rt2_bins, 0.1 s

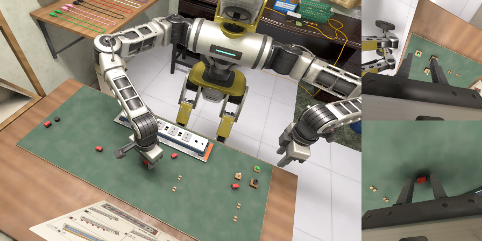R 501 -146 38, 0 0 -100, -41 -91 0, 38. L 371 285 133, 0 0 -100, 100 7 0, 40. Base. Camera 824 10 728, -62 -11 -78, -31 94 11

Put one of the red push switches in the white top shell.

0 128 128 128 128 128 128 255 128 128 128 128 128 128 163 128 128 128
